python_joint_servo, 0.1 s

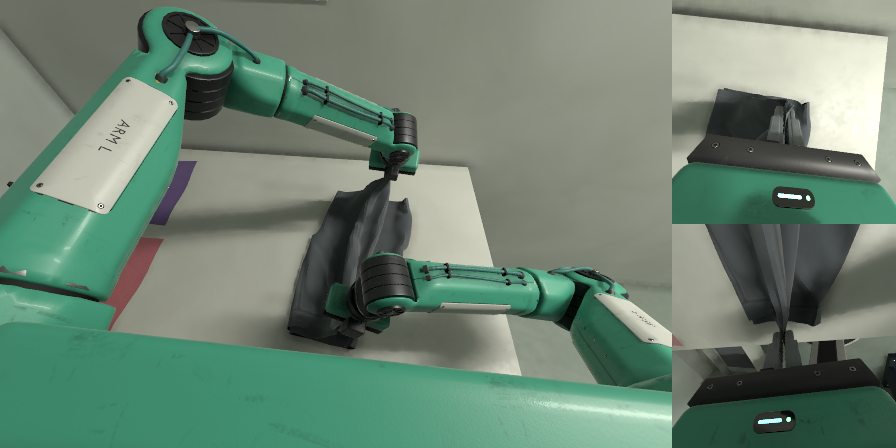R joints 46 25 -82 134 51 -88 107, 288 17 906, -4 32 -95, -13 -94 -32, 5. L joints 99 0 -122 78 79 -52 80, 684 -86 948, 42 -7 -91, -12 -99 2, 4. Torso joints 703. Base. Head 6 54. Camera 128 6 1483, 58 6 -82, 10 -100 0
right.servo_j([0.806, 0.445, -1.438, 2.339, 0.890, -1.535, 1.863])
right.gripper.move(0.005)
left.servo_j([1.724, -0.005, -2.137, 1.356, 1.376, -0.905, 1.402])
left.gripper.move(0.004)
torso.move(0.703)
base.move(0.000, 0.000, 0.000)
head.move(0.100, 0.950)

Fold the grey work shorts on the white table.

right.servo_j([0.777, 0.488, -1.453, 2.340, 0.846, -1.496, 1.839])
right.gripper.move(0.000)
left.servo_j([1.678, -0.048, -2.155, 1.318, 1.312, -0.886, 1.446])
left.gripper.move(0.005)
head.move(0.099, 0.949)
